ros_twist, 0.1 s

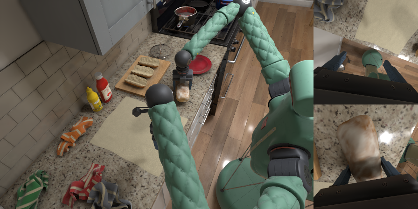R 622 -153 493, 0 0 -100, -96 -27 -1, 80. L 578 301 696, 0 0 -100, 0 -100 0, 110. Base. Camera 411 681 1366, 27 -58 -76, -94 -33 -8

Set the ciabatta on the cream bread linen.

right_twist: {linear: {x: 0.042, y: 0.062, z: 0.043}, angular: {x: -0.04, y: 0.03, z: -0.18}}
right_gripper: {position: 0.078}
left_twist: {linear: {x: 0.000, y: 0.000, z: 0.000}, angular: {x: 0.00, y: 0.00, z: 0.00}}
left_gripper: {position: 0.110}
cmd_vel: {linear: {x: 0.000, y: 0.000}, angular: {z: 0.00}}
